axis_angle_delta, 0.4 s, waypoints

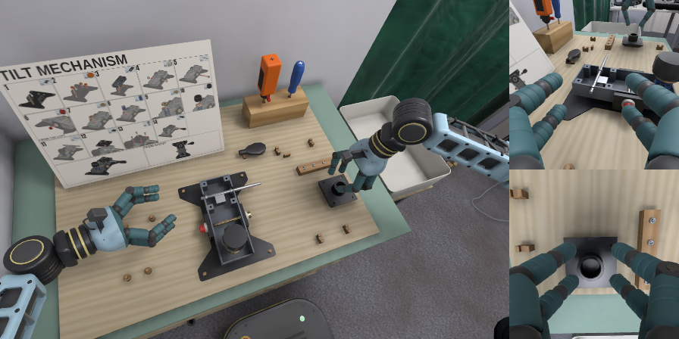R 448 -192 103, 1 25 -97, 100 0 1, 33, tips 19 -25 131, 19 24 131, -19 25 131, -19 -24 131. L 492 246 126, 24 -94 -22, -97 -25 -1, 59, tips 19 38 131, 19 -38 131, -19 -37 132, -19 38 131. Base. Camera 253 182 692, 42 -25 -87, -33 -94 11

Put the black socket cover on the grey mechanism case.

right position: -0.6 -1.9 -2.1; rotation: 0.91 0.42 0.00 0.9; gripper: 3.3; index: 0.0 0.0 0.0; middle: 0.0 0.0 0.0; ring: 0.0 0.0 0.0
left position: 0.0 0.0 0.0; gripper: 6.0; thumb: 0.0 0.0 0.0; index: 0.0 0.0 0.0; middle: 0.0 0.0 0.0; ring: 0.0 0.0 0.1
base: 0.0 0.0 0.0
